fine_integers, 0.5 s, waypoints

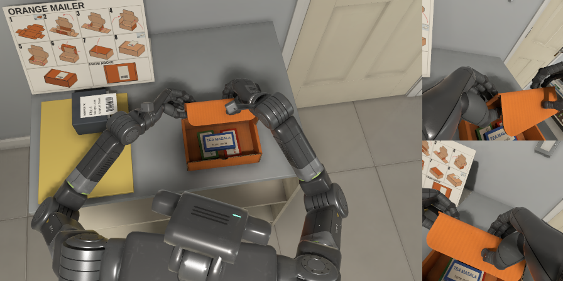R 517 -31 1013, 3 36 -93, 96 24 13, 29, tips 17 24 124, 21 67 125, 4 68 125, -13 74 122, -28 68 109. L 513 76 975, 11 -88 -47, -99 -13 1, 20, tips 13 -27 124, 21 -62 125, 4 -62 125, -13 -65 121, -28 -64 110. Base. Camera -80 -13 2048, 42 2 -91, 10 -100 2
51688,-3115,101266,-17670,-23098,-4612,2878,1677,2372,12376,2111,6729,12482,367,6771,12488,-1263,7365,12189,-2762,6751,10874,51284,7612,97467,16780,-14596,9960,1998,1291,-2718,12424,2073,-6193,12452,411,-6239,12465,-1252,-6479,12065,-2799,-6386,10967,0,0,0

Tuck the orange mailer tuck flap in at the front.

51609,-2976,100944,-17678,-23097,-4581,3735,1504,2049,12397,2109,7405,12483,371,7446,12485,-1263,7408,12192,-2762,7701,10924,46529,16619,97277,15692,-16778,8196,3166,1521,-2319,12417,2070,-6889,12491,411,-6911,12522,-1249,-6968,12103,-2790,-7255,10964,-4,8,1
